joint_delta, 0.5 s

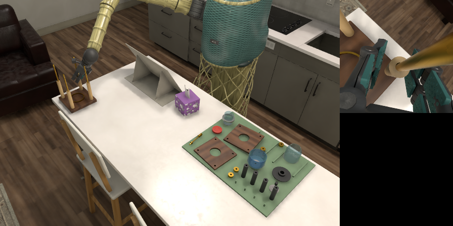R joints 119 49 28 86 75 62 -66, 828 -634 122, 18 -55 -82, -96 -30 -1, 40. Torso joints 764. Base. Camera 1738 780 1250, -59 -44 -67, -60 80 1

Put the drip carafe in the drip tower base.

R561507498518525539466500 B500500500
